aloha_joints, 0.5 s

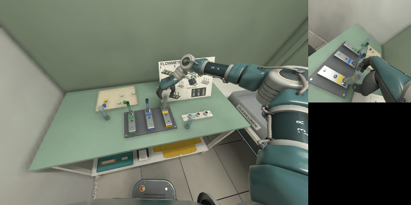R joints 96 37 -108 80 -47 61 109, 561 -65 1021, 0 0 -100, -17 99 0, 40, tips 15 19 124, 24 74 125, 7 74 125, -10 41 61, -22 39 55. Torso joints 760. Base. Camera 130 -3 1477, 64 1 -77, 2 -100 0
[1.683, 0.640, -1.882, 1.392, -0.818, 1.065, 1.894, 0.42, 0.015, 0.019, 0.124, 0.024, 0.074, 0.125, 0.007, 0.074, 0.125, -0.010, 0.041, 0.061, -0.022, 0.039, 0.055, 0.760, 0.000, 0.000, 0.000]

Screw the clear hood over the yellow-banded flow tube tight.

[1.610, 0.292, -1.819, 0.926, -0.887, 1.792, 0.950, 0.42, 0.015, 0.019, 0.124, 0.024, 0.074, 0.125, 0.007, 0.074, 0.125, -0.010, 0.040, 0.066, -0.022, 0.039, 0.059, 0.760, 0.000, 0.000, 0.000]
